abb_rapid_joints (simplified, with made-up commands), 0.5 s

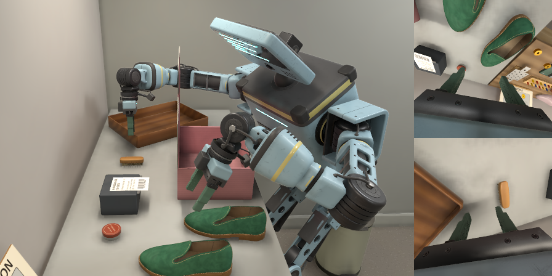R joints 114 64 -71 92 96 -92 50, 544 -384 99, 8 22 -97, 37 90 23, 56. L joints 116 48 -64 107 75 -91 40, 583 224 180, 45 -14 -88, 28 96 -1, 78. Torso joints 340. Base. Camera 951 905 713, -45 -78 -43, -87 49 4
T_ROB_R: MoveAbsJ [113.9,63.9,-71.0,91.7,95.9,-92.3,50.0], v10, fine, tool0;
T_ROB_R: g_MoveTo 55.9;
T_ROB_L: MoveAbsJ [116.5,47.9,-63.6,107.3,75.0,-90.6,39.5], v10, fine, tool0;
T_ROB_L: g_MoveTo 78.0;
Set_torso [340.4];
Set_base [0.0,0.0,0.0];

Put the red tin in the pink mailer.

T_ROB_R: MoveAbsJ [114.1,55.3,-74.5,91.2,93.1,-88.1,58.2], v200, fine, tool0;
T_ROB_R: g_MoveTo 56.3;
T_ROB_L: MoveAbsJ [113.3,30.5,-68.1,81.2,69.0,-78.8,22.9], v300, fine, tool0;
T_ROB_L: g_MoveTo 77.4;
Set_base [0.1,0.0,0.0];
